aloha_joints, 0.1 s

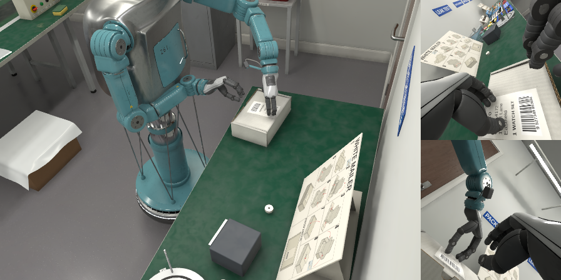R joints 7 9 -63 103 -93 -69 87, 421 -19 937, 88 -10 -47, 46 -5 88, 21, tips 15 29 124, 21 65 125, 4 65 125. L joints 75 20 -87 77 75 -43 -5, 538 -2 888, 1 -2 -100, -48 88 -2, 35, tips 15 -23 124, 21 -72 125, 4 -73 126. Torso joints 337. Base. Camera 907 -1127 1880, -36 62 -69, 91 41 -10
[1.308, 0.354, -1.524, 1.348, 1.304, -0.752, -0.086, 0.36, 0.015, -0.023, 0.124, 0.021, -0.072, 0.125, 0.004, -0.073, 0.126, 0.120, 0.151, -1.101, 1.804, -1.620, -1.210, 1.514, 0.22, 0.015, 0.029, 0.124, 0.021, 0.065, 0.125, 0.004, 0.065, 0.125, 0.337, 0.000, 0.000, 0.000]

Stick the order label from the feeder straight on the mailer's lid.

[1.288, 0.377, -1.518, 1.368, 1.302, -0.720, -0.095, 0.40, 0.015, -0.022, 0.124, 0.021, -0.072, 0.125, 0.004, -0.076, 0.127, 0.069, 0.300, -1.040, 2.025, -1.479, -1.191, 1.414, 0.22, 0.015, 0.029, 0.124, 0.021, 0.065, 0.125, 0.004, 0.064, 0.126, 0.337, 0.000, 0.000, 0.000]
